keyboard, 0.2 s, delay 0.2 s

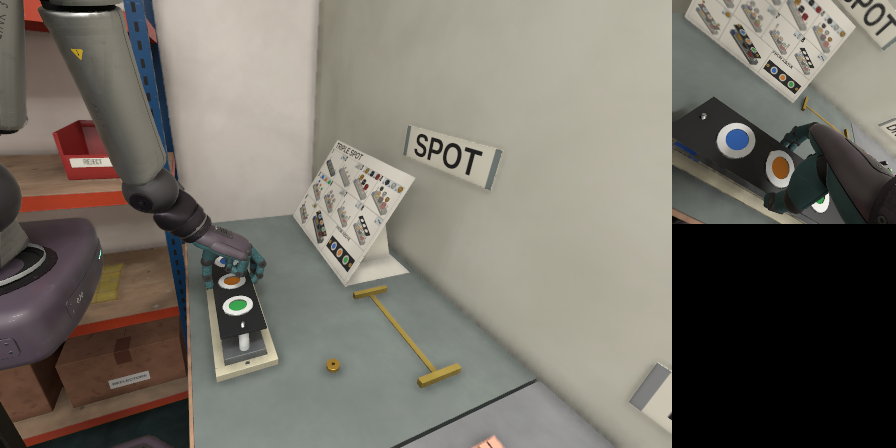R -184 388 525, -2 100 1, 91 2 41, 70, tips 15 4 125, 24 89 126, 7 89 125, -11 42 56, -22 42 51. Base. Camera 472, 3 43 90, 100 -7 0

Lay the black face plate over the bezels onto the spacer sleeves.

> f1 w1 x15
